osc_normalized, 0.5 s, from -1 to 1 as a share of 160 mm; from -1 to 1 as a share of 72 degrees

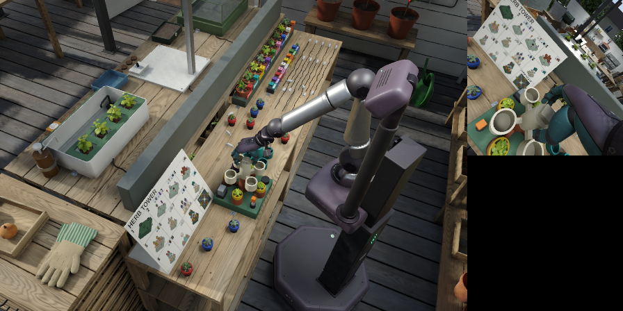R 383 285 234, 0 -1 -100, 74 67 -1, 54, tips 15 10 125, 23 79 125, 6 79 126, -10 42 57, -22 41 52. Base. Camera -344 1018 1461, 48 -44 -75, -65 -76 3

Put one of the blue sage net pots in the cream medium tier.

[-0.232, 0.305, 0.119, 0.004, -0.001, 0.100, -0.44, -0.006, 0.026, 0.001, 0.005, -0.010, 0.000, 0.000, -0.010, 0.000, 0.001, -0.011, 0.033, 0.002, -0.005, 0.030, 0.000, 0.000, 0.000]
